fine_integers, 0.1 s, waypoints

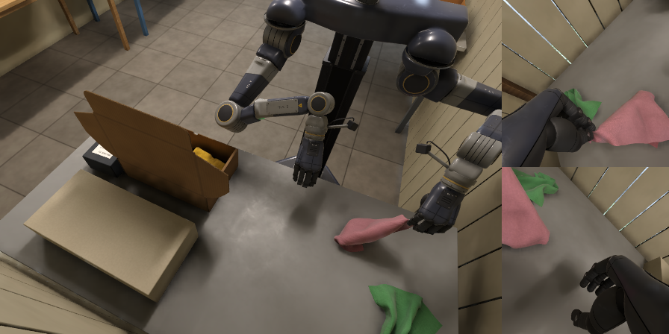R 371 26 903, 0 0 -100, 98 21 0, 36, tips 15 21 124, 21 72 125, 4 73 125, -13 73 121, -28 75 110. L 437 329 962, 0 0 -100, -98 18 0, 0, tips 13 -42 124, 21 -50 126, 5 -49 126, -13 -47 122, -28 -49 109. Base. Camera 918 31 1642, -55 -21 -81, -40 91 4
37136,2569,90285,-19662,-24438,-36,3632,1481,2107,12422,2101,7218,12508,407,7260,12501,-1258,7256,12136,-2759,7495,10958,43738,32908,96171,-20095,24147,28,0,1268,-4216,12448,2136,-5036,12567,458,-4895,12646,-1257,-4718,12188,-2794,-4911,10927,0,0,0

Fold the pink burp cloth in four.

37048,3060,90245,-19757,-24387,40,3688,1504,2090,12423,2098,7230,12551,410,7206,12531,-1256,7262,12133,-2756,7442,10956,43496,33885,95545,-20427,23926,41,0,1951,-7896,10388,1877,-2862,11578,492,-3704,11989,-1257,-4734,12172,-2788,-4987,10925,0,2,-3
